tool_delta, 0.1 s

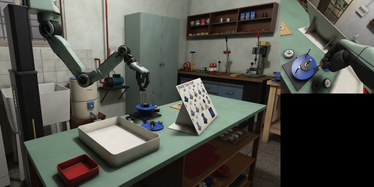R 15 230 1236, 1 100 0, 90 -1 -44, 3, tips 20 45 149, 30 67 150, 7 69 150, -13 51 67. Base. Camera 457, 0 22 98, 100 0 0

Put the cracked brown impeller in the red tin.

R450504511500500505497t501517494i498491497m500490496r500500500 B500500500
